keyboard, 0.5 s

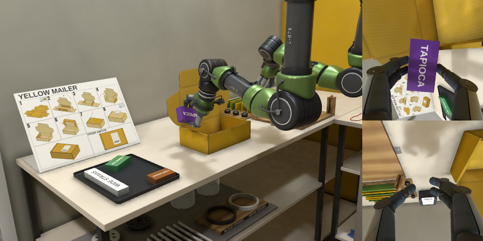R 335 340 1550, -28 91 32, -75 0 -67, 28, tips 0 -23 145, 12 22 146, -12 22 146. L 17 357 1298, -39 55 74, 10 82 -56, 50, tips 0 33 145, 12 -33 146, -12 -33 147. Base. Camera 1306, -1 28 96, 100 5 0

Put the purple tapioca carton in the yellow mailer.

R> x1 L> d12 f7 w20 i10 q28 l20 x14
